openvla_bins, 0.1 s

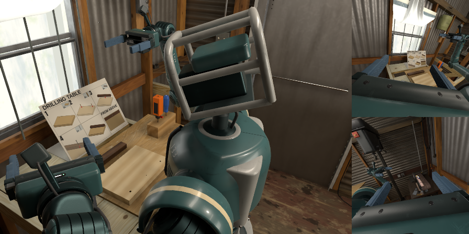R -172 -219 806, -62 44 -64, -78 -30 55, 110. L -221 65 467, -49 -39 78, 87 -21 45, 110. Base. Camera 1702, 3 -87 -50

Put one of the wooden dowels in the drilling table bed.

124 132 133 134 136 127 255 128 128 128 128 128 128 255 128 128 128
